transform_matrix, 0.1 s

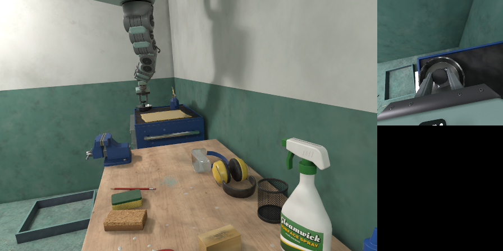R 653 499 156, 36 35 -87, 70 -71 0, 41. Base. Camera -989 -925 434, 83 50 -23, 50 -86 -7
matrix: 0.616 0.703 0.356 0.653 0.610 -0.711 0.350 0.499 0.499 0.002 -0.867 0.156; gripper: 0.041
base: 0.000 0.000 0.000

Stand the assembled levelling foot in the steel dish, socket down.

matrix: 0.616 0.703 0.356 0.652 0.610 -0.711 0.350 0.499 0.499 0.002 -0.866 0.153; gripper: 0.030
